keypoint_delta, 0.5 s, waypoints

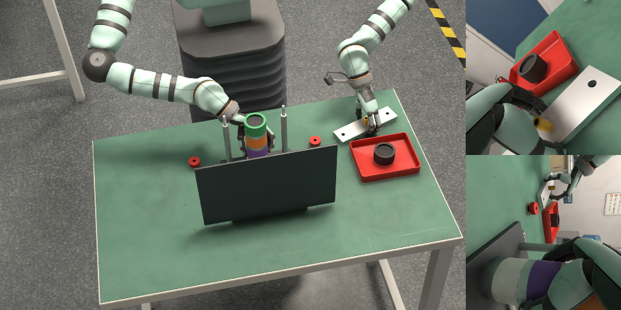R -44 1403 1258, 16 78 -60, 98 -7 16, 48, tips 11 7 104, 18 68 105, 4 68 105. L 259 1460 1387, 0 100 0, -48 0 88, 43, tips 13 -11 105, 18 -66 105, 4 -67 105. Base. Camera 1479, -6 75 66, 100 8 0

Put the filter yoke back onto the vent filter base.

R500500499495500500504499502t500499500i500501500m500501500 L498466499508500487493500514t502476495i499515497m500508498 B500500500
